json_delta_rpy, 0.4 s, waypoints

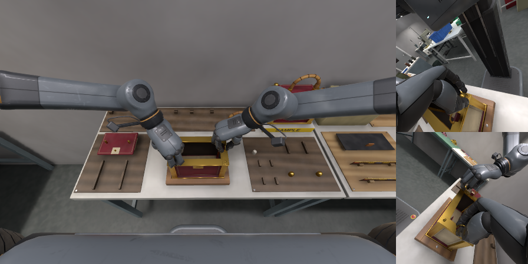R 393 -88 926, 0 1 -100, 0 100 1, 0, tips 16 37 123, 24 55 125, 6 52 123, -14 42 57. L 348 91 929, 0 0 -100, 68 74 0, 11, tips 17 -33 123, 25 -61 125, 6 -61 124, -13 -41 59. Base. Head 0 55. Camera 122 1 1405, 57 0 -82, 0 -100 0

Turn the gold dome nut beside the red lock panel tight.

{"right": {"position": {"x": -0.6, "y": -1.3, "z": -3.9}, "rotation": {"roll": -0.2, "pitch": 0.0, "yaw": 0.1}, "thumb": {"thumb_x": 7.1, "thumb_y": 37.0, "thumb_z": -20.0}, "index": {"index_x": -2.0, "index_y": -25.9, "index_z": -14.0}, "middle": {"middle_x": 0.0, "middle_y": -20.7, "middle_z": -14.6}, "ring": {"ring_x": 0.2, "ring_y": -0.8, "ring_z": 0.4}}, "left": {"position": {"x": 0.3, "y": -2.2, "z": 1.0}, "rotation": {"roll": 0.3, "pitch": -0.3, "yaw": -51.7}, "grip": 0.00, "thumb": {"thumb_x": 1.0, "thumb_y": -11.5, "thumb_z": -3.5}, "index": {"index_x": -1.0, "index_y": 7.1, "index_z": -2.0}, "middle": {"middle_x": 0.0, "middle_y": 3.1, "middle_z": -1.1}, "ring": {"ring_x": 0.0, "ring_y": -1.0, "ring_z": -1.4}}, "head": {"pan": 0.1, "tilt": 0.0}}
